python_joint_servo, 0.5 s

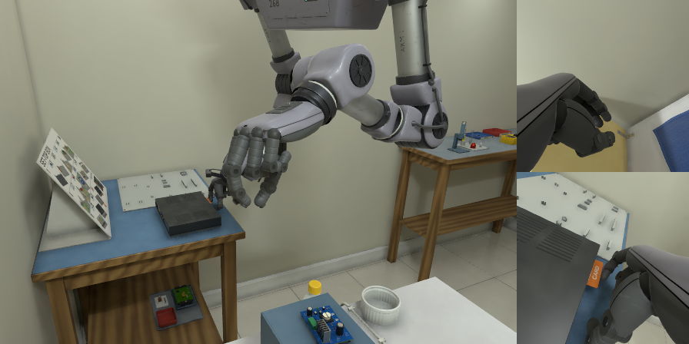R joints -34 -2 71 -51 -55 149, 89 -360 8, 17 -5 -98, -34 -94 -1, 38, tips 15 10 115, 24 83 117, 5 43 74, -11 40 66, -27 38 60. L joints -15 10 132 0 -60 0, 437 314 373, 35 14 -93, -94 10 -34, 14, tips 15 -32 124, 22 -62 125, 5 -61 126, -11 -40 66, -27 -37 60. Torso joints 719. Base. Camera 702 666 566, -58 -74 -34, -79 62 1
right.servo_j([-0.589, -0.038, 1.243, -0.894, -0.954, 2.602])
right.gripper.move(0.038)
right.move_thumb(0.015, 0.010, 0.115)
right.move_index(0.024, 0.083, 0.117)
right.move_middle(0.005, 0.043, 0.074)
right.move_ring(-0.011, 0.040, 0.066)
right.move_little(-0.027, 0.038, 0.060)
left.servo_j([-0.264, 0.175, 2.304, 0.005, -1.044, -0.002])
left.gripper.move(0.014)
left.move_thumb(0.015, -0.032, 0.124)
left.move_index(0.022, -0.062, 0.125)
left.move_middle(0.005, -0.061, 0.126)
left.move_ring(-0.011, -0.040, 0.066)
left.move_little(-0.027, -0.037, 0.060)
torso.move(0.719)
base.move(0.000, 0.000, 0.000)

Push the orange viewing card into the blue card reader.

right.servo_j([-0.799, -0.077, 1.635, -0.844, -1.067, 2.432])
right.gripper.move(0.052)
right.move_thumb(0.015, 0.000, 0.124)
right.move_index(0.024, 0.093, 0.125)
right.move_middle(0.005, 0.043, 0.073)
left.move_thumb(0.015, -0.031, 0.124)
left.move_index(0.022, -0.061, 0.125)
left.move_ring(-0.012, -0.040, 0.066)
left.move_little(-0.027, -0.037, 0.059)
